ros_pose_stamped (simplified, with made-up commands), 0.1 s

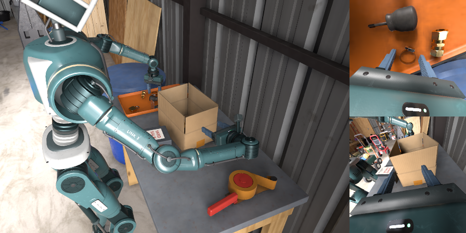R 515 -216 971, -13 97 -19, 99 13 -1, 70. L 492 450 799, 0 1 -100, -71 70 0, 61. Base. Camera 41 -947 1609, 32 76 -56, 92 -39 -1
right_pose: {position: {x: 0.5151, y: -0.2162, z: 0.9713}, orientation: {x: -0.513, y: -0.578, z: -0.416, w: 0.479}}
right_gripper: {position: 0.0698}
left_pose: {position: {x: 0.4923, y: 0.4505, z: 0.7992}, orientation: {x: -0.387, y: 0.922, z: 0.003, w: 0.004}}
left_gripper: {position: 0.0611}
base: {forward: 0.0000, left: 0.0000, turn_left: 0.000}

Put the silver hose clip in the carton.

right_pose: {position: {x: 0.5152, y: -0.2163, z: 0.9713}, orientation: {x: -0.513, y: -0.578, z: -0.416, w: 0.479}}
left_pose: {position: {x: 0.4923, y: 0.4506, z: 0.7995}, orientation: {x: -0.387, y: 0.922, z: 0.003, w: 0.003}}
left_gripper: {position: 0.0211}
base: {forward: 0.0000, left: 0.0002, turn_left: 0.000}
